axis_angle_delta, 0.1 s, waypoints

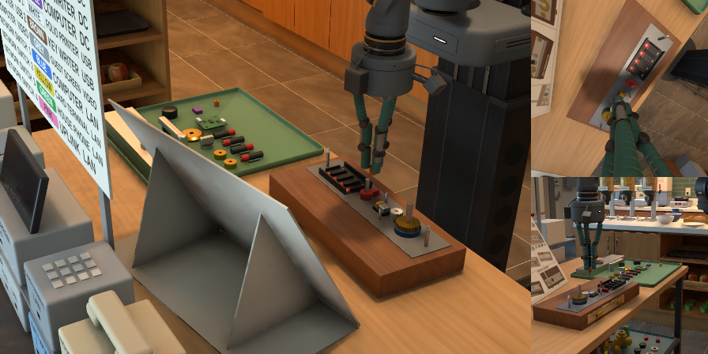R 497 340 961, 0 -1 -100, -31 -95 1, 10. Camera 1228 1229 1567, -44 -75 -49, -86 50 1

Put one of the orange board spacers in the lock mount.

position: 0.3 3.2 -2.9; rotation: 0.81 -0.46 0.37 0.7; gripper: 0.0
